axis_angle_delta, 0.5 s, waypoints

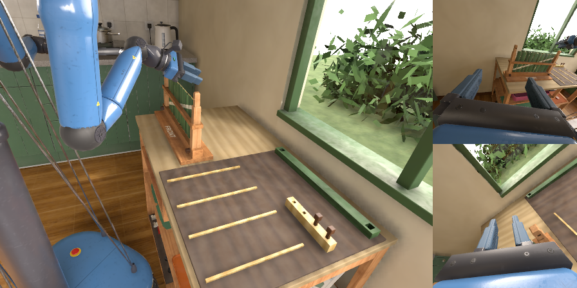R 453 -287 330, 71 -56 -43, -70 -56 -43, 33. L 527 418 294, 54 -83 -14, -84 -55 0, 94. Base. Camera -319 -737 589, 78 35 -52, 45 -89 7

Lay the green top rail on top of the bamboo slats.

right position: 3.6 -8.9 1.8; rotation: 0.84 -0.03 -0.54 21.0
left position: 0.0 0.0 0.0
base: 0.0 0.0 0.0
